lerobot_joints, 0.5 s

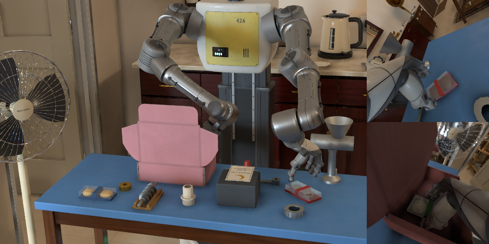R joints 83 13 -97 67 -117 96 -10, 637 -14 26, 35 1 -94, 5 -100 0, 59, tips 12 13 134, 25 88 136, 7 88 135, -11 88 131. L joints 76 29 -113 7 -67 110 -55, 677 375 71, -16 -21 -97, 78 -62 1, 70, tips 12 -8 134, 25 -94 135, 6 -94 135, -11 -95 131. Torso joints 718. Base. Camera 2389 619 854, -89 -33 -33, -33 94 -4
{"right_j1.pos": 83.2, "right_j2.pos": 12.6, "right_j3.pos": -96.8, "right_j4.pos": 66.7, "right_j5.pos": -117.5, "right_j6.pos": 95.7, "right_j7.pos": -10.4, "right_grip.pos": 57, "right_thumb_x.pos": 12.3, "right_thumb_y.pos": 12.6, "right_thumb_z.pos": 134.2, "right_index_x.pos": 24.9, "right_index_y.pos": 88.0, "right_index_z.pos": 135.7, "right_middle_x.pos": 6.5, "right_middle_y.pos": 88.2, "right_middle_z.pos": 135.3, "right_ring_x.pos": -11.3, "right_ring_y.pos": 88.2, "right_ring_z.pos": 131.5, "left_j1.pos": 76.1, "left_j2.pos": 29.4, "left_j3.pos": -113.3, "left_j4.pos": 7.3, "left_j5.pos": -67.2, "left_j6.pos": 109.7, "left_j7.pos": -55.1, "left_grip.pos": 68, "left_thumb_x.pos": 11.6, "left_thumb_y.pos": -7.7, "left_thumb_z.pos": 133.8, "left_index_x.pos": 24.6, "left_index_y.pos": -94.0, "left_index_z.pos": 135.2, "left_middle_x.pos": 6.4, "left_middle_y.pos": -93.8, "left_middle_z.pos": 135.3, "left_ring_x.pos": -11.3, "left_ring_y.pos": -94.7, "left_ring_z.pos": 131.3, "t1.pos": 718.4, "forward.pos": 0.0, "left.pos": 0.0, "turn_left.pos": 0.0}

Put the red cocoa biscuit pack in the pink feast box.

{"right_j1.pos": 86.9, "right_j2.pos": 15.6, "right_j3.pos": -95.1, "right_j4.pos": 72.0, "right_j5.pos": -114.7, "right_j6.pos": 98.8, "right_j7.pos": -9.8, "right_grip.pos": 57, "right_thumb_x.pos": 12.3, "right_thumb_y.pos": 13.6, "right_thumb_z.pos": 134.2, "right_index_x.pos": 24.9, "right_index_y.pos": 88.4, "right_index_z.pos": 135.6, "right_middle_x.pos": 6.5, "right_middle_y.pos": 88.7, "right_middle_z.pos": 135.3, "right_ring_x.pos": -11.3, "right_ring_y.pos": 88.6, "right_ring_z.pos": 131.5, "left_j1.pos": 77.1, "left_j2.pos": 34.2, "left_j3.pos": -112.4, "left_j4.pos": 22.7, "left_j5.pos": -68.5, "left_j6.pos": 102.9, "left_j7.pos": -43.2, "left_grip.pos": 68, "left_thumb_x.pos": 11.4, "left_thumb_y.pos": -7.6, "left_thumb_z.pos": 133.8, "left_index_x.pos": 24.6, "left_index_y.pos": -93.8, "left_index_z.pos": 135.2, "left_middle_x.pos": 6.4, "left_middle_y.pos": -94.3, "left_middle_z.pos": 135.3, "left_ring_x.pos": -11.3, "left_ring_y.pos": -94.7, "left_ring_z.pos": 131.3, "t1.pos": 718.3, "forward.pos": 0.0, "left.pos": -0.1, "turn_left.pos": 0.0}
